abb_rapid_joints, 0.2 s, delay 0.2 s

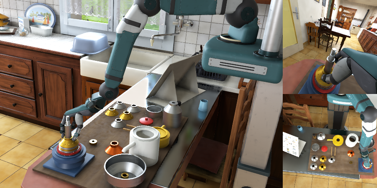R joints -31 81 84 -29 41, 580 348 133, 1 47 -88, 100 -2 0, 21, tips 15 21 124, 16 71 125, 7 44 66. Torso joints 980. Camera -49 1162 750, 35 -85 -39, -91 -40 6
MoveAbsJ [-30.7,80.6,84.1,-29.5,41.4], vmax, fine, tool0;
g_MoveTo 21.5;
Set_thumb [15.3,20.9,124.2];
Set_index [15.5,70.8,125.2];
Set_middle [6.5,44.1,66.0];
Set_torso [980.2];

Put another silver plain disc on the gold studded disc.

MoveAbsJ [-30.8,80.6,84.0,-29.4,41.4], vmax, fine, tool0;
g_MoveTo 27.6;
Set_thumb [15.4,17.2,124.3];
Set_index [15.5,75.7,125.3];
Set_middle [6.5,44.1,71.7];
